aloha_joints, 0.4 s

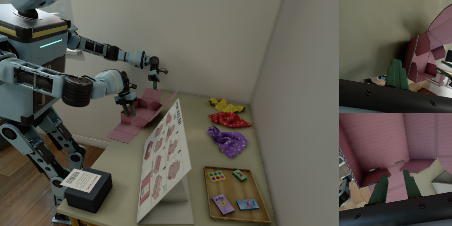R joints 91 6 -97 87 59 -83 11, 478 21 79, 27 -7 -96, 92 -27 28, 32. L joints 69 45 -50 53 105 -78 -15, 574 357 87, 12 -66 -74, -20 -75 64, 0. Torso joints 482. Base. Camera 706 -896 652, -1 86 -51, 100 5 7
[1.202, 0.782, -0.871, 0.923, 1.837, -1.366, -0.268, 0.00, 1.590, 0.111, -1.693, 1.517, 1.035, -1.456, 0.193, 0.29, 0.482, 0.000, 0.000, 0.000]

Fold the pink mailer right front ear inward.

[1.185, 0.777, -0.874, 0.967, 1.821, -1.335, -0.233, 0.00, 1.573, 0.107, -1.713, 1.499, 1.008, -1.436, 0.203, 0.31, 0.481, 0.000, 0.000, 0.000]
